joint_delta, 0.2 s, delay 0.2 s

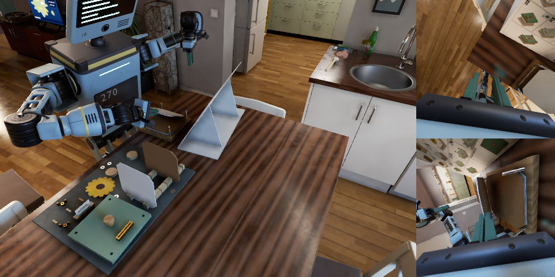R joints 108 48 -102 117 -36 34 30, 370 -21 127, -13 88 -45, 7 -45 -89, 1. L joints 118 72 -71 126 118 -115 -93, 290 334 216, 1 -1 -100, 44 -90 1, 29. Torso joints 507. Base. Camera 1154 -691 780, -46 63 -63, 81 59 0

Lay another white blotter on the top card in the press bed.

R481486488501483473495514 B500500500
